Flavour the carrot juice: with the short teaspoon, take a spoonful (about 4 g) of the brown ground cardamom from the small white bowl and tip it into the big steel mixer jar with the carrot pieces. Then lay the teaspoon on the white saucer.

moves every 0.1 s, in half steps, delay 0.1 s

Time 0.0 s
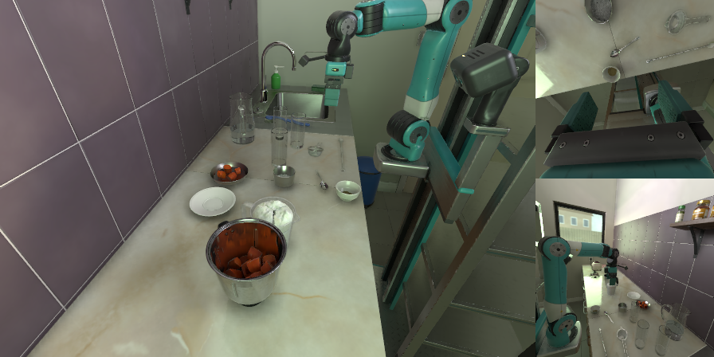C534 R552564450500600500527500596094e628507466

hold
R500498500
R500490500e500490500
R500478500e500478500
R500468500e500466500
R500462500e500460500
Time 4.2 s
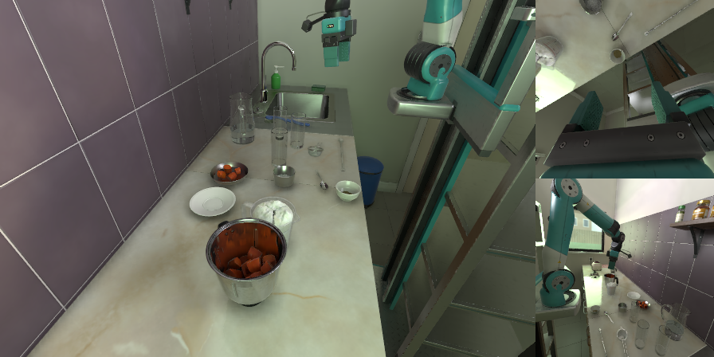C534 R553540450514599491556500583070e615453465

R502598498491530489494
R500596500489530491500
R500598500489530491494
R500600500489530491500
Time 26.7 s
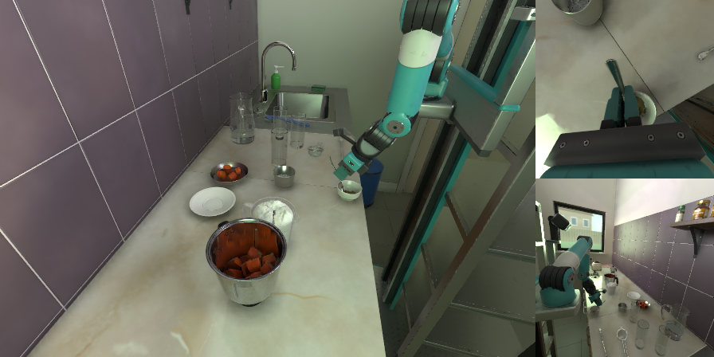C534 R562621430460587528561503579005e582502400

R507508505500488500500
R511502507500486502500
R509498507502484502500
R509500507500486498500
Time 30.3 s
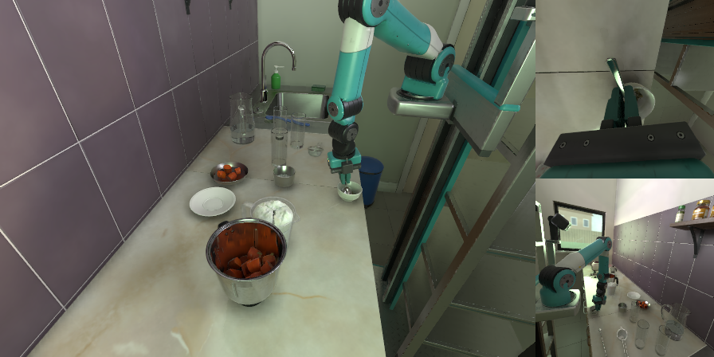C534 R568627432520598508598480505005e558501428

R490502499477476505500
R490502497475474505500
R491500495473474503500
R490500497472476501500
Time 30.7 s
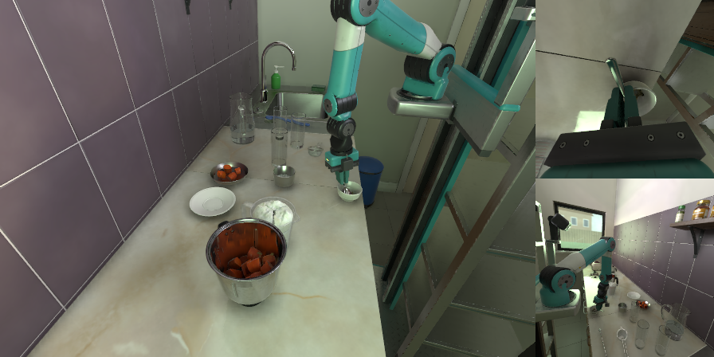C534 R566628431516599494595486526005e555501434

R490500497470480498500
R492500499466486496500
R496498502466494494500
R500494502468498496500
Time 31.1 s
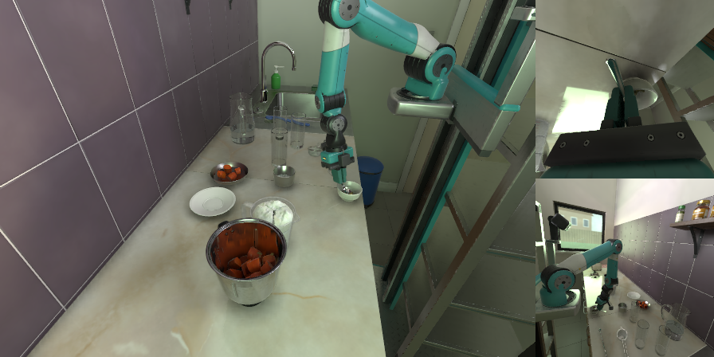C534 R564628431520594473591493541005e549503447

R502490504470498498500
R503488512470500494500
R502488516471500490500
R501490512477500491500
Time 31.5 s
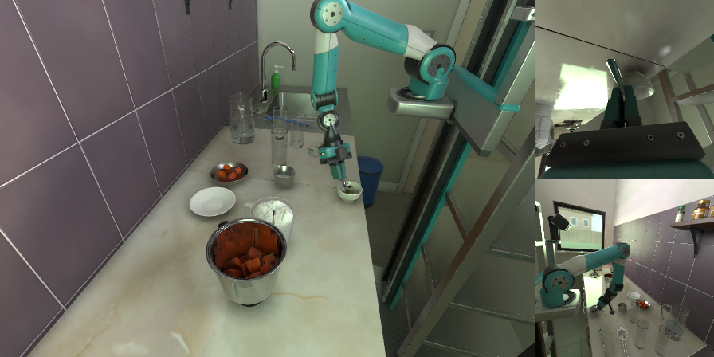C534 R564626433523585452591499542006e546507463

R499494508485500494500
R500498504
R502500502498500498500
hold
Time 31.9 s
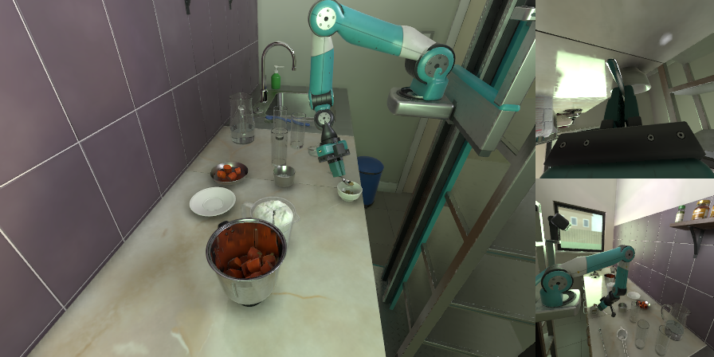C534 R564624434526579444590500543006e545510473

R500500500
hold
hold
hold
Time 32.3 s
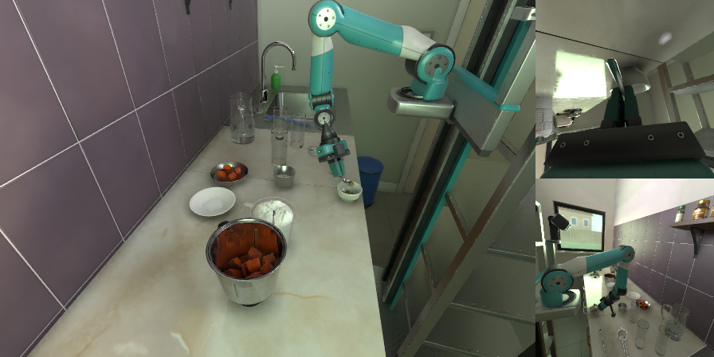C534 R564624434527579444590500543006e545510473

R490494487500502500500
R477486473500504500500
R461476455502506502500
R447468439504508502500
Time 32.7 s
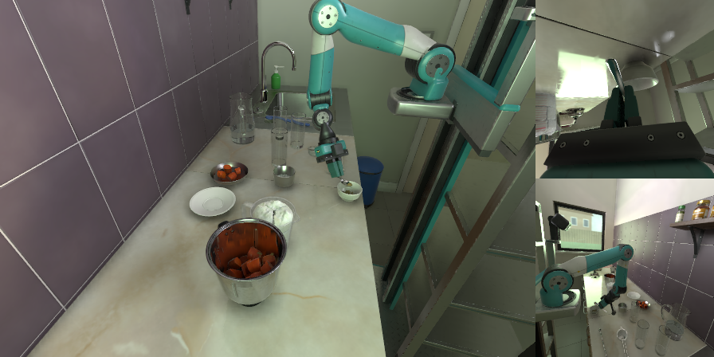C534 R561622430525579444591500541006e545509470

R440462428504510502500
R438458428502510502500
R438456426502510500500
R437454424504510500500
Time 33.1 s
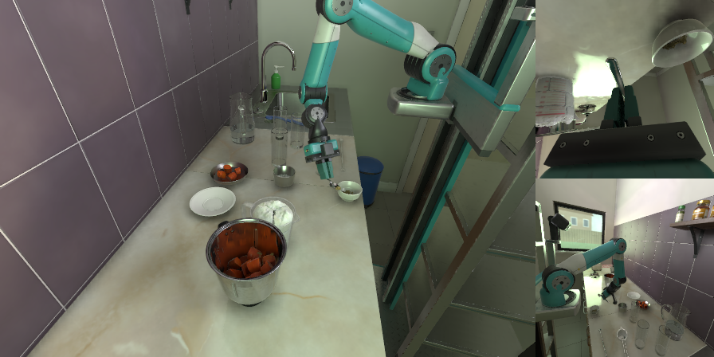C534 R547614415520581444594500534006e549501457

R439454424504510502500
R438454426502512502500
R438456426502512500500
R436456426504510500500
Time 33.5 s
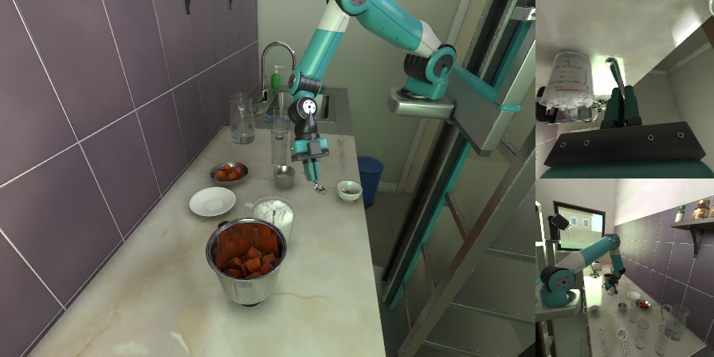C534 R533604398515582445597500526006e554496446

R438458426504510502500
R436462426502512502500
R437464422502512502500
R435466422504514500500
